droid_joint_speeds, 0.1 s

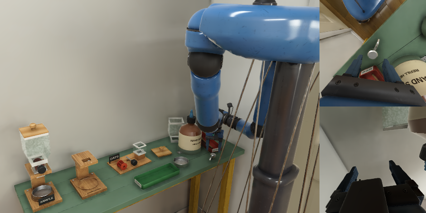R joints 35 -3 79 113 -51 64, 553 -355 219, 97 19 13, -19 98 0, 94. L joints -57 28 53 0 -75 0, 374 -235 64, 6 -10 -99, 83 55 0, 58. Torso joints 808. Base. Camera -544 894 841, 74 -58 -35, -61 -79 3

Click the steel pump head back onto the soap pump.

[0.00, 0.00, 0.00, 0.00, 0.00, 0.00, 0.00, 0.00, 0.00, -0.02, 0.00, 0.02, 0.00, 0.38, 0.000, 0.000, 0.000, 0.00]
